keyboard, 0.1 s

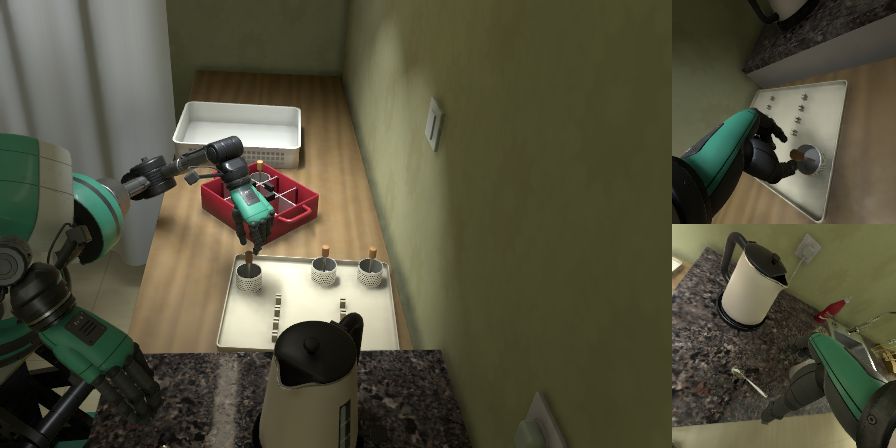R -239 650 529, -1 100 0, 96 0 -29, 96, tips 15 -12 123, 21 106 124, 4 106 125, -13 107 122, -28 104 102. L -130 833 1107, 1 100 1, -69 0 72, 18, tips 15 -23 125, 15 -70 125, 6 -43 74, -10 -40 66, -21 -39 60. Base. Camera 960, 5 56 82, 100 -8 0

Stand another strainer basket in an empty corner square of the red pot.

L> f3 x1
